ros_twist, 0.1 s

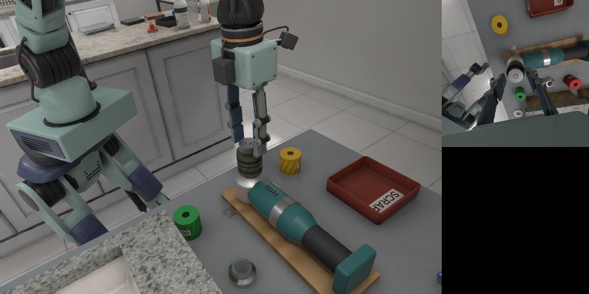R 554 -16 165, -1 1 -100, 89 -46 -1, 52. Base. Camera 742 -441 476, -42 71 -57, 89 44 -11

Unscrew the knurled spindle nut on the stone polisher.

twist: {linear: {x: 0.000, y: 0.000, z: 0.000}, angular: {x: -0.01, y: 0.03, z: -2.11}}
gripper: {position: 0.052}
cmd_vel: {linear: {x: 0.000, y: 0.000}, angular: {z: 0.00}}
